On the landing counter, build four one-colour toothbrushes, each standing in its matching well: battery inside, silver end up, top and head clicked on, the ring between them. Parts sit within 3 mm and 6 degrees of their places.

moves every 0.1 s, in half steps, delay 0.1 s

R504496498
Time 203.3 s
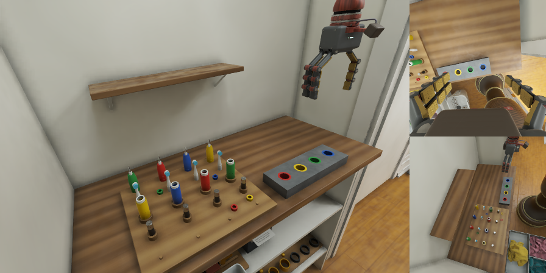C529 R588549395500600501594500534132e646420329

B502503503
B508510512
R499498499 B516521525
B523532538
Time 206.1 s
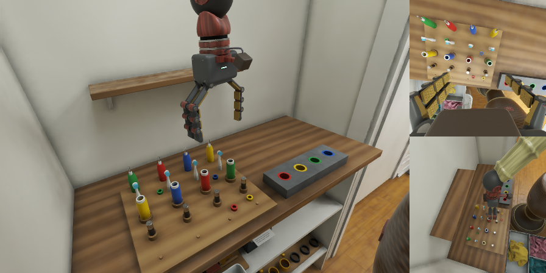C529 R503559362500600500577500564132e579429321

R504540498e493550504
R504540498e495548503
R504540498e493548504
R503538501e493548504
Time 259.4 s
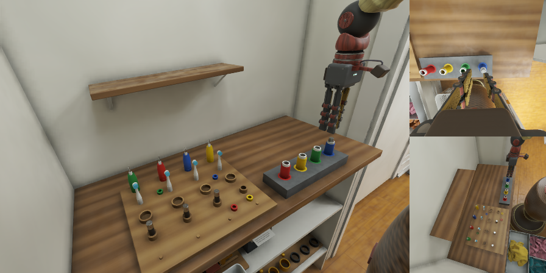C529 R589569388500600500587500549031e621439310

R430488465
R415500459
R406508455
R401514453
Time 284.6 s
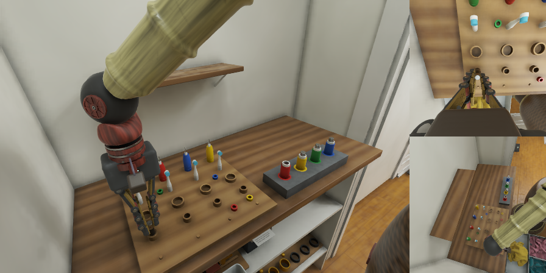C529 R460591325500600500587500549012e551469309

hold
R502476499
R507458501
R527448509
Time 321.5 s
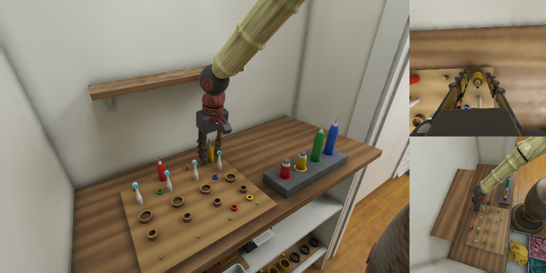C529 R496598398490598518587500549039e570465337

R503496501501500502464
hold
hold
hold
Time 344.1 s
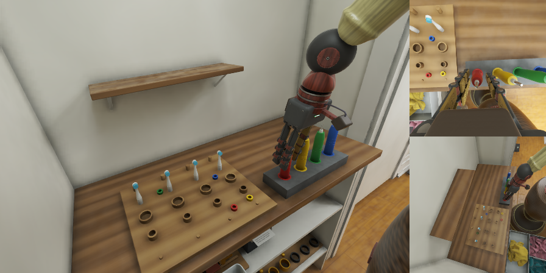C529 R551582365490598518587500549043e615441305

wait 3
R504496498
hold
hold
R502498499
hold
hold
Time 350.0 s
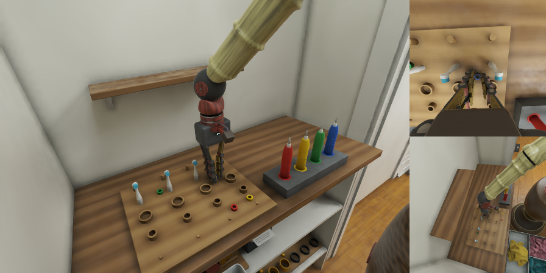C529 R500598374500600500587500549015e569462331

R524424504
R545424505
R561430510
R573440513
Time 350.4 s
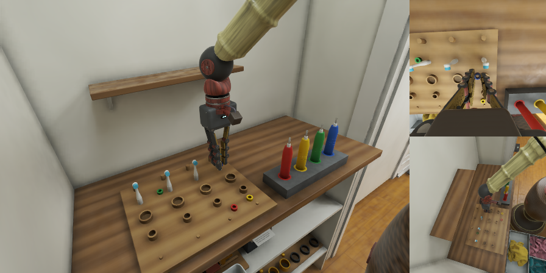C529 R509584375499600500587501549015e579454327

R590450516
R605454518
R614456520
R616456519499500498500
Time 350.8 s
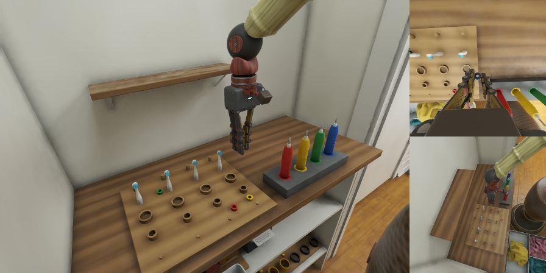C529 R527576379499600500587501549015e594446323

R616456519
R614458520
R615458522
R617458521
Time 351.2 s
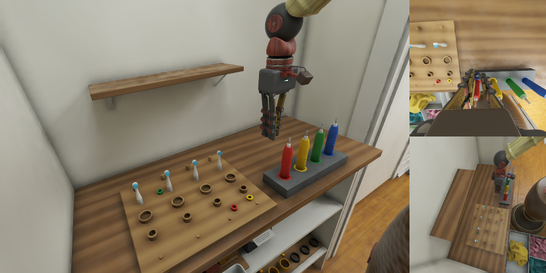C529 R549568382499600500587501549015e608441317

R617458521
R617458521
R615458522
R614460520
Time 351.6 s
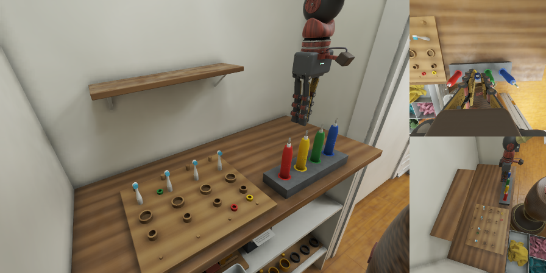C529 R575559387498600500587501549015e619438308

R609466518
R599474516
R579492515
R559512511
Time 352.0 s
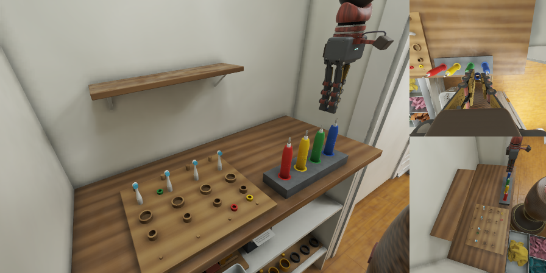C529 R593555390499600500587501549015e624437303

R536528505
R519530502
R506518499
hold
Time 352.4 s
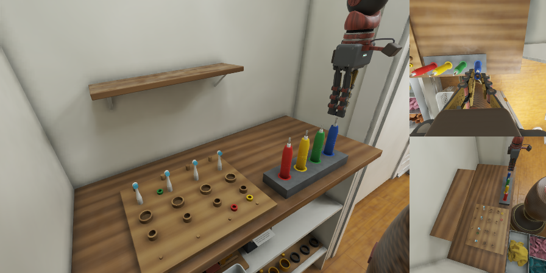C529 R597560391500600500587500549015e624437306

hold
hold
hold
hold
hold
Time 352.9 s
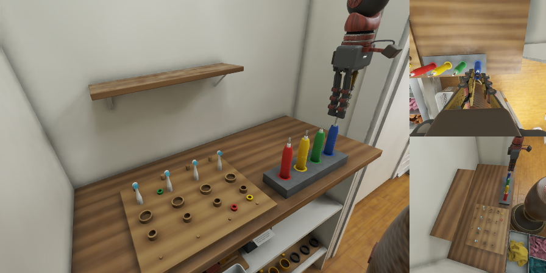C529 R597560391500600500587500549015e624437305

R500498500
hold
hold
hold
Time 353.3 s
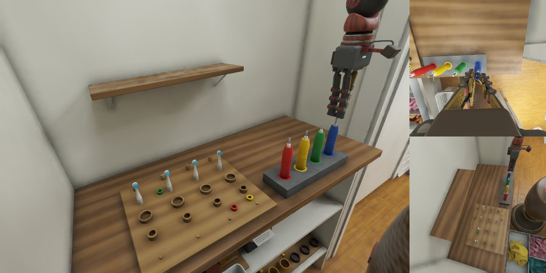C529 R596561391500600500587500549015e623437306

R504506498
R504514498
R504520498
R502516499
R502516499
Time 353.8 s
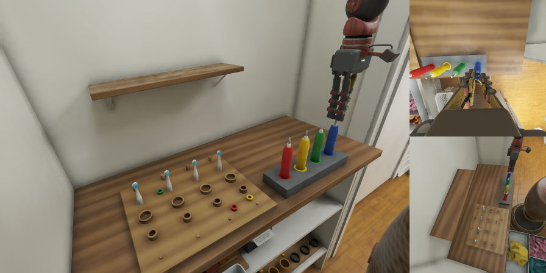C529 R597564391500600500587500549015e623438308

R502514499
R501516497
R501514497
R501510497
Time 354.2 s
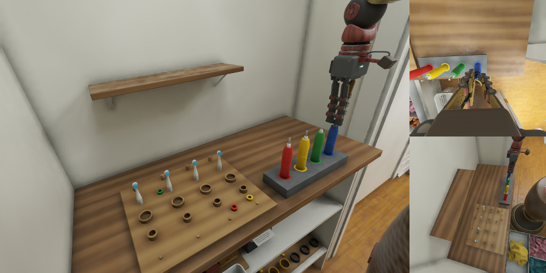C529 R597567391500600500587500549015e622438310

R502502499
hold
hold
hold
R502500499
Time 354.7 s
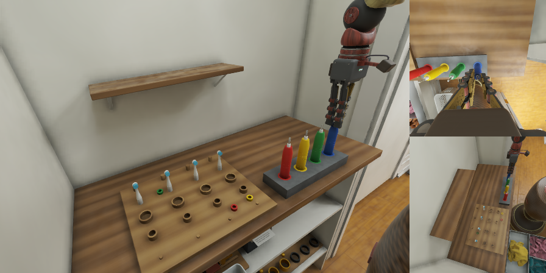C529 R597568391500600500587500549015e622439310

R502502499500500500518
R501502497
R501500497
hold
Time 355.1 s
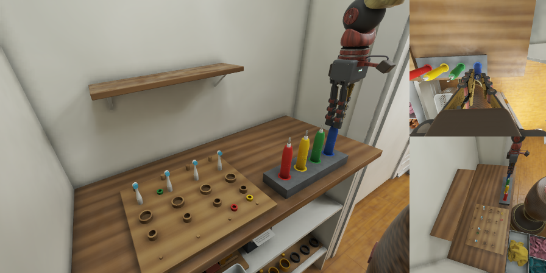C529 R596569391500600500587500549021e622439310

R502498499
hold
hold
hold
R502468499
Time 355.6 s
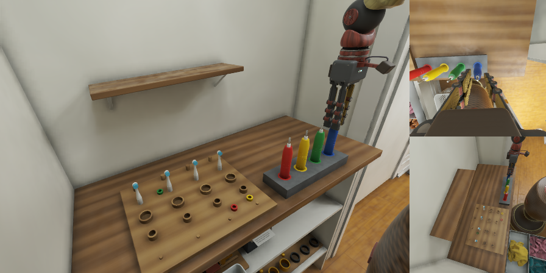C529 R597569391500600500587500549034e622439310

R501440497
R495422498
R487424495
R473434495
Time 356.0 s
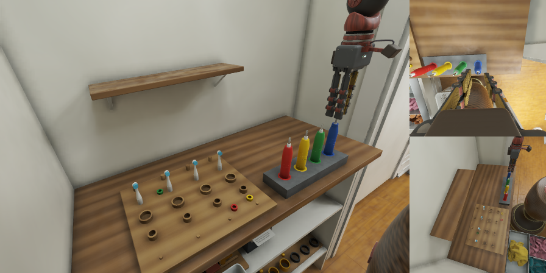C529 R595555390500600501587500549034e624437304

R461446493498498501500
R445464487
R430476485500496500500
R415492481500496500500
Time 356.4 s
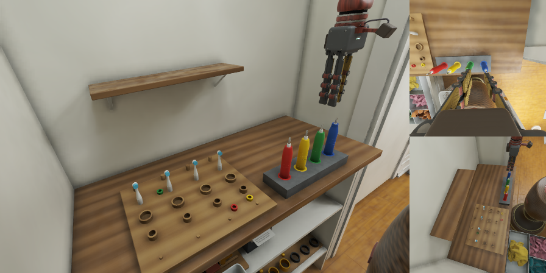C529 R585548389500600500586500550034e624436302

R404504478501494502500
R395514476499492503500
R390520476499492503500
R387524475499490503500
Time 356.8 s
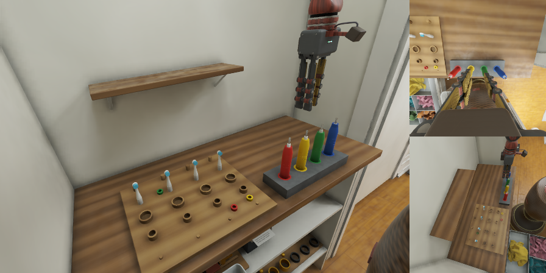C529 R564551384501600500584499554034e618437307

R385524474499490503500
R385524474499488503500
R386524476499488503500
R386526476500486504500
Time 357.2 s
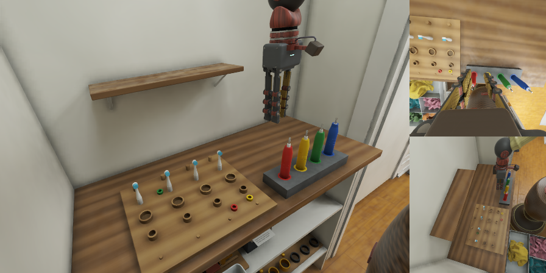C529 R540556379501600500580499561034e607440314

R386524476500486504500
R387524475499488503500
R387524478499488503500
R386526476499488503500
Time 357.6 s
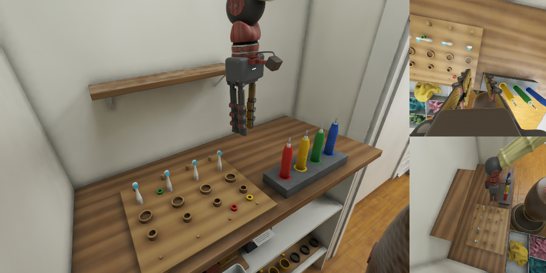C529 R516562374501600500574499567034e592445320

R386524476500488504500
R386524476502488504500
R388524477502490504500
R387524478499490503500
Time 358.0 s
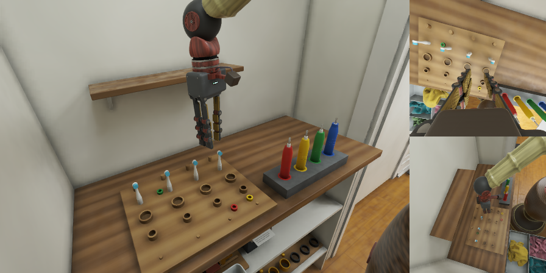C529 R490568369501600500568499573034e575453323

R387524478499492503500
R387526478499492503500
R388524477
R401524480500496504500
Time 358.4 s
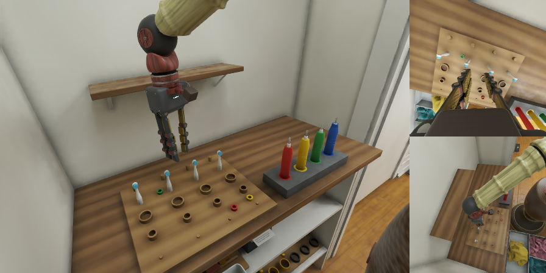C529 R469572364501600500564499576034e558464325

R418524482
R447524488
R473522495
R493514499
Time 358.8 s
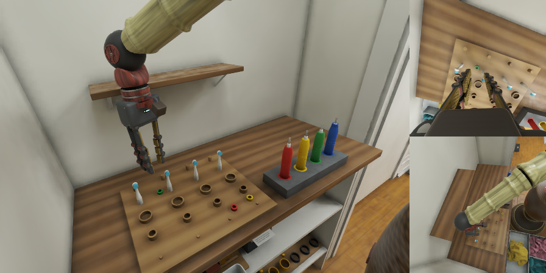C529 R456578362501600500564500577034e549473325

hold
hold
hold
hold
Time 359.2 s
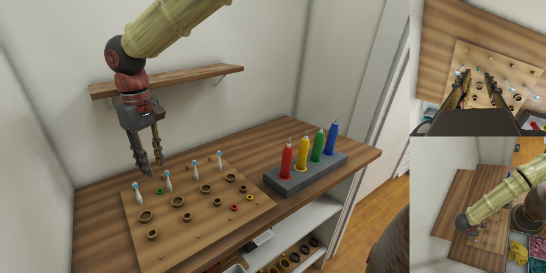C529 R456579362500600500564500577034e549473325

hold
R503496501
R505494502
hold
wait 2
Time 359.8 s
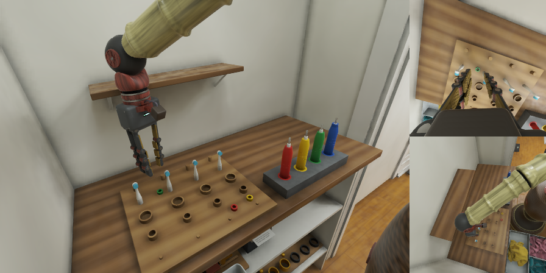C529 R456579362500600500564501577034e549473326

R504526498
R504556498
R505584497
R502584499
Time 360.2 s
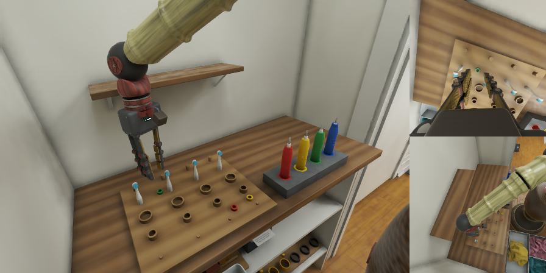C529 R456586362500600500564500577034e547477327

R506570499
R504544500
R504520500
hold
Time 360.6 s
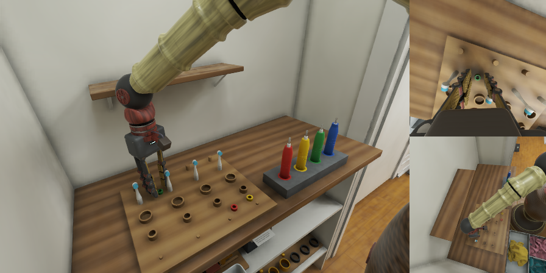C529 R456600362500600500564500577034e544481328

hold
R502494499500500500467
hold
hold
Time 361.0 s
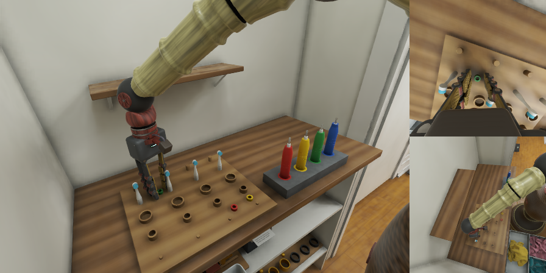C529 R456600362500600500564500577033e544482328

hold
R504496500
hold
hold
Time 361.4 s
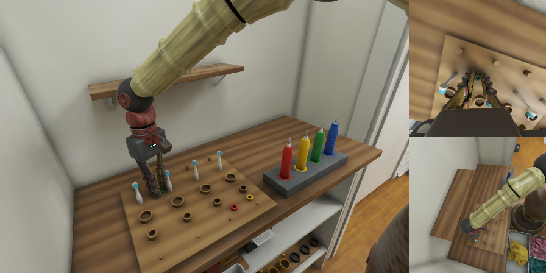C529 R457600362500600500564500577016e544481328

hold
hold
hold
hold
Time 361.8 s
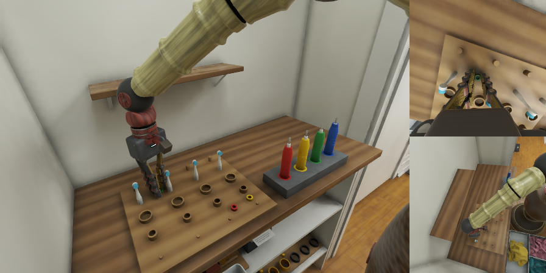C529 R457600362500600500564500577016e544481328

hold
R502468499
R502440499
R502408499
R508404498
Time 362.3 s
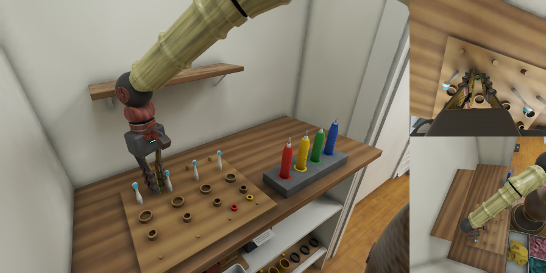C529 R456593362500600500564500577016e547477326

R510408502
R517424503500502500500
R527438505
R537442507500502500500
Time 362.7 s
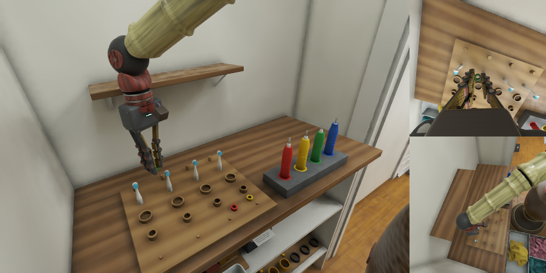C529 R459576362499600500564501577015e552469325

R554448509499504498500
R566454512499506498500
R580462512499506498500
R589470514500506500500
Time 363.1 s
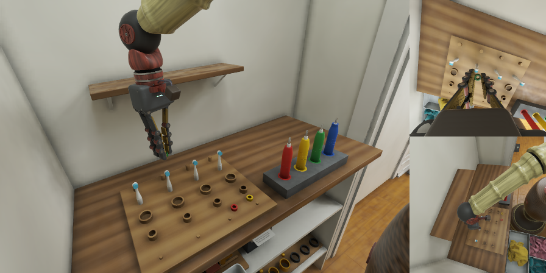C529 R469567364499600500566501575015e563460324

R602478517502508499500
R610482520501510497500
R614486520499512498500
R617488521499512498500
